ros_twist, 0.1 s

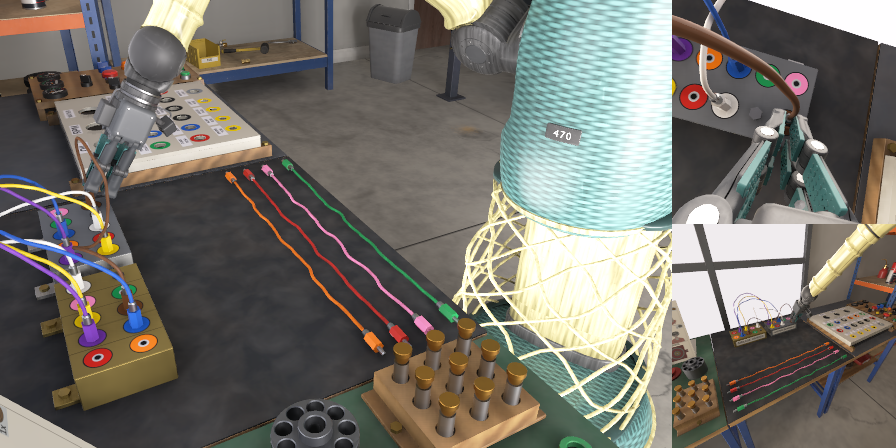R 764 -541 88, 51 -17 -85, -36 -93 -3, 8. Base. Camera 1183 324 531, -66 -56 -51, -65 76 0

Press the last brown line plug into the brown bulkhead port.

twist: {linear: {x: 0.002, y: -0.002, z: -0.009}, angular: {x: 0.00, y: 0.00, z: 0.00}}
gripper: {position: 0.000}
cmd_vel: {linear: {x: 0.000, y: 0.000}, angular: {z: 0.00}}
